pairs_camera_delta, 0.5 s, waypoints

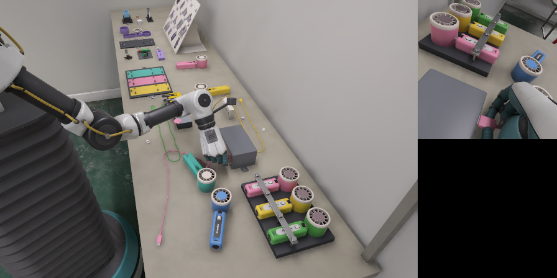R 49 72 985, 22 62 75, 23 72 -66, 2, tips 16 35 106, 18 59 107, 6 45 62, -10 43 56, -22 41 50. Base. Camera 729, 1 -75 -66

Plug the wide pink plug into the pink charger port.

position x=+8 y=-5 z=+3 rotation rx=+0.4 ry=+0.5 rz=-0.4 grip=-2 thumb thumb_x=+6 thumb_y=+24 thumb_z=-17 index index_x=+6 index_y=-25 index_z=-18 middle middle_x=+0 middle_y=+0 middle_z=+0 ring ring_x=+0 ring_y=+0 ring_z=+0 little little_x=+0 little_y=+0 little_z=+0 | base forward=+0 left=+0 turn_left=+0.0
